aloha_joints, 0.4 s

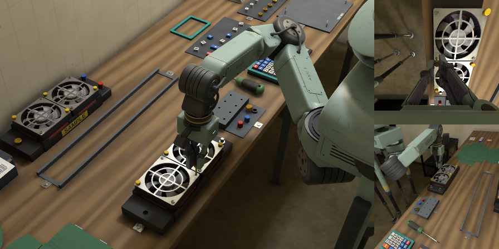R joints 47 103 -63 135 -62 98 -1, 500 122 115, 1 0 -100, 100 6 1, 9. Torso joints 574. Base. Camera 20 813 1025, 43 -59 -68, -80 -60 1
[0.827, 1.805, -1.106, 2.350, -1.080, 1.716, -0.018, 0.08, 0.574, 0.000, 0.000, 0.000]

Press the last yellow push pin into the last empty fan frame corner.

[0.829, 1.786, -1.148, 2.374, -1.121, 1.694, -0.013, 0.00, 0.574, 0.000, 0.000, 0.000]
